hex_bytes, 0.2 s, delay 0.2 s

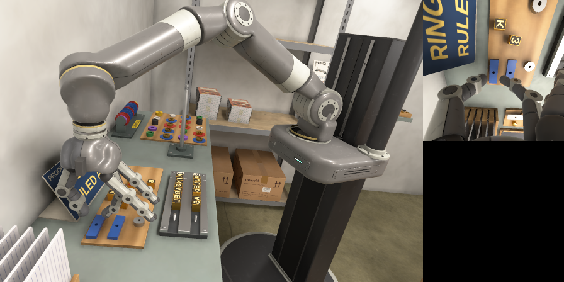R -207 399 483, 0 100 0, 100 0 5, 26, tips 0 -25 176, 30 124 157, 0 24 178, -30 125 157. Base. Camera 463, 5 39 92, 99 -13 0

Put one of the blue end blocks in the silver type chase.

8007FD8DC800800800D4E800800800800800800800800800800800800800800800
